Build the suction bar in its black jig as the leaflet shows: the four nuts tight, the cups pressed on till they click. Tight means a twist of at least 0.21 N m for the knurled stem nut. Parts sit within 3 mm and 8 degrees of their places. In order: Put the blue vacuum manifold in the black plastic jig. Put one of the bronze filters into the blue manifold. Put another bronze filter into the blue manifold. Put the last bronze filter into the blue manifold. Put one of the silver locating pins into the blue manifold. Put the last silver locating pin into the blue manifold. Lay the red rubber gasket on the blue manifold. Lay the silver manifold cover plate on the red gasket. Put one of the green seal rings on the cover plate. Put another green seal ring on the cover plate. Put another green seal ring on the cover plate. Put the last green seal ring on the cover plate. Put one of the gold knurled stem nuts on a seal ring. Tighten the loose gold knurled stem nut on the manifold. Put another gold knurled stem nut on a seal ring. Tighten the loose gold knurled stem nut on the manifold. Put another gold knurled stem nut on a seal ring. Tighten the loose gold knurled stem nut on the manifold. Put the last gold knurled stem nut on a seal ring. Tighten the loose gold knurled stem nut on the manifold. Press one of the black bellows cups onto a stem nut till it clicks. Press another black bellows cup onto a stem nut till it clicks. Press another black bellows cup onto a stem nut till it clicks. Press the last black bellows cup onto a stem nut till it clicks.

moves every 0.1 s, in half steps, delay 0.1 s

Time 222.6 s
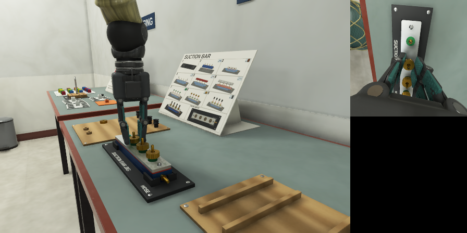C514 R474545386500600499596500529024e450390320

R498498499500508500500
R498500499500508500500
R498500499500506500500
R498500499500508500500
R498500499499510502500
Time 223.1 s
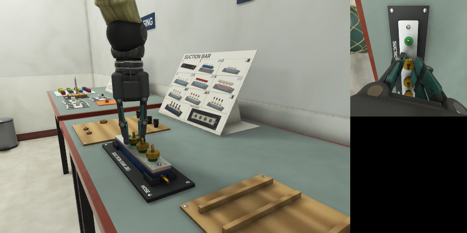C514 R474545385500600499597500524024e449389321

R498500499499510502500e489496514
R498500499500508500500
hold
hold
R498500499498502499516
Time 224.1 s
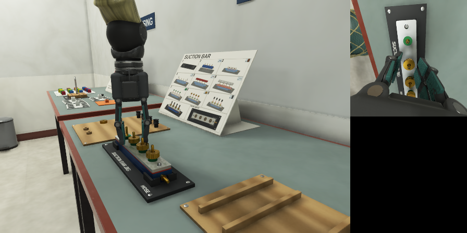C514 R474545385500600499598500518040e447388323

R499494502
R500482500
R497468505500498500500e495488476
R486460524500494500500
R475462546500486500500
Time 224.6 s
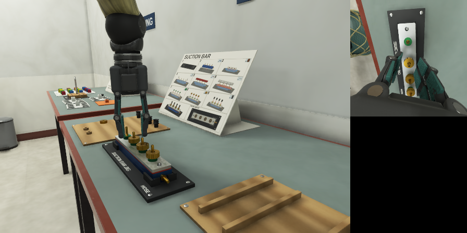C514 R474540386500600499598500519040e446386321

R464476569500474500500
R458492582500466500500e502514536
R456500586499466502500e508522542
R456502583501464503500e505522547
R455500585502464501500e503522546
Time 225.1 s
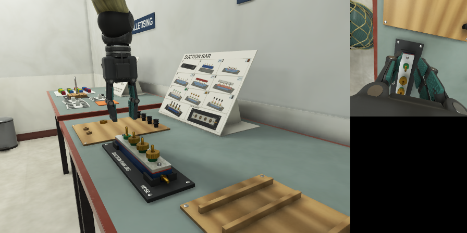C514 R462536409500600499587501549040e444389331

R455500585503464499500e502524548
R455500585502464501500e502526548
R455500585502466501500e501528549
R455500585502466501500e500530551
R455500585502464501500e500530551
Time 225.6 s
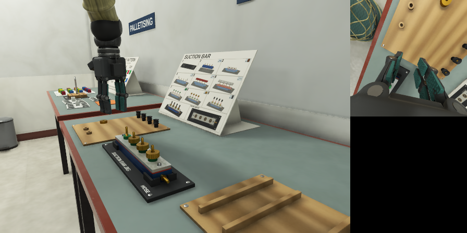C514 R449535433500600499566501575040e444396346

R456500583502464501500e498532550
R456502583503464499500e497534552
R456502583501464498500e496538554
R456508583500466500500
R457518581502466501500
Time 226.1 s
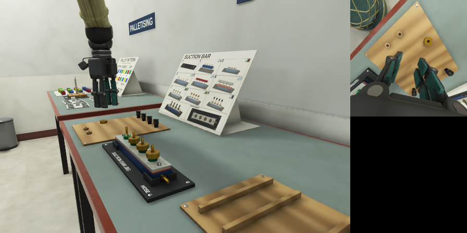C514 R437536456500600499537501593040e443406361

R461528574502466501500e495550555
R470540554502470501500e500552547
R481546535502478501500e502544536
R490540517503488499500e503530523
R497528505
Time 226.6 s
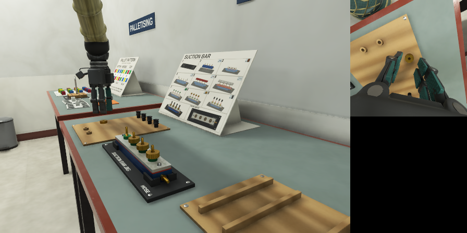C514 R430546469500600499514501599040e442417372

R500518500
R500508500
hold
hold
hold
hold
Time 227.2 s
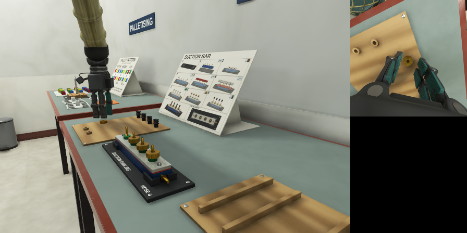C514 R430549470500600500513500599040e442420374

hold
R500500500
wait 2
R501510498
R500520496
R499524497
R500522500
R500514500
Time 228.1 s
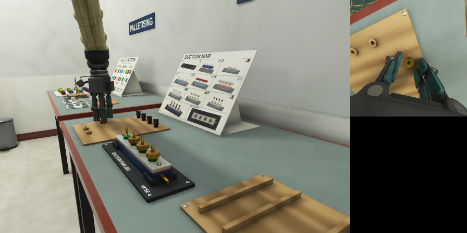C514 R430553469500600500513500599040e442422376

R500508500
hold
hold
R500498500500500500460
hold
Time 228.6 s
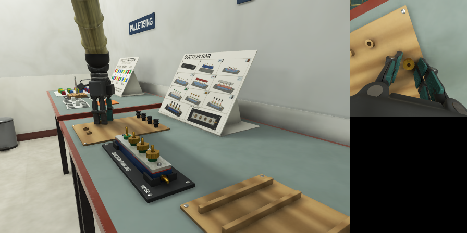C514 R430555469500600500513500599040e442422376

hold
hold
hold
hold
R500480500
R501458498500496500500e504482481
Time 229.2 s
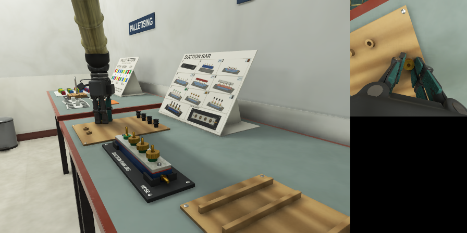C514 R430553469500600500513500599024e442421376

R504436489500486500500e514474464
R512426477499474502500e521468452
R521430461499466502500e531468439
R528444445499462502500e539472430
R534460432500462500500e543478423
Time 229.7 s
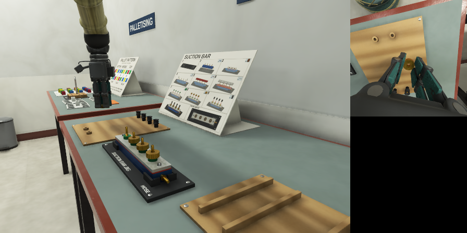C514 R434537463500600500492500600024e446414365

R538474425498464499500e544486422
R541486422497464501500e544494422
R541492422497462501500e544498422
R541498419497462501500e542502420
R541500419499464502500e540504421
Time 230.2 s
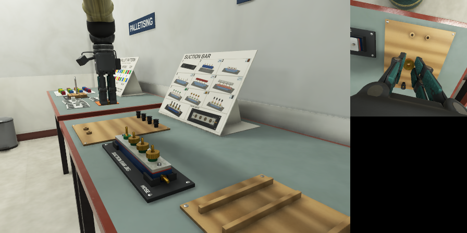C514 R445532441500600500457500590024e459411343

R541500419500464500500e539506418
R541500422498464499500e534508418
R540500421498464499500e531512421
R540500421497462501500e529512415
R541498422499462502500e525512415
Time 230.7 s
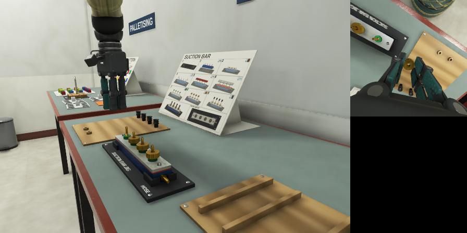C514 R457532417500600500425500566024e471413315

R540502424500464500500e522516415
R535504430498468499500e520516423
R531506439498474499500e514516436
R524510456498484499500e510512455
R515514471498492499500
